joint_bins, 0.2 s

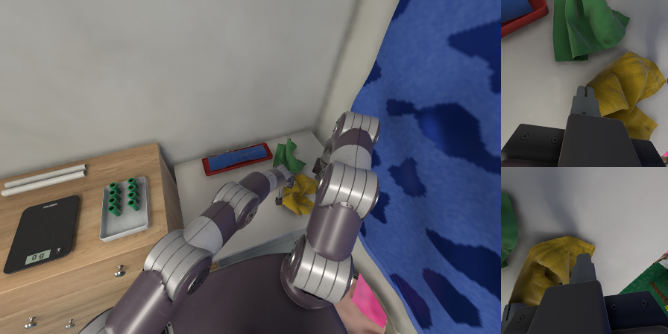R joints 42 50 27 73 -1 32 5, 394 -496 52, -1 0 -100, -73 -68 1, 0. L joints -56 76 10 43 -20 21 32, 451 -341 56, 38 -34 -86, -66 -75 0, 2. Torso joints 737. Base. Head -20 52. Camera 13 -29 829, 58 -21 -79, -34 -94 0

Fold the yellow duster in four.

128 128 128 128 128 128 128 0 128 129 127 127 128 129 128 0 128 128 128 128 128 128
